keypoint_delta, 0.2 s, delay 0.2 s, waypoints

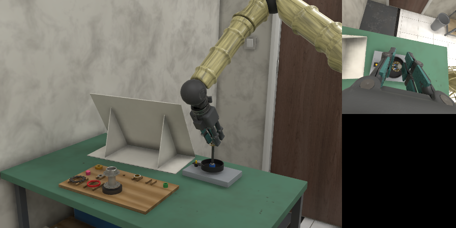R 162 461 1357, 37 82 43, 76 0 -66, 26. Base. Camera 614, 0 27 96, 100 0 0

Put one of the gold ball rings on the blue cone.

R501522500502500496495500502 B500500500
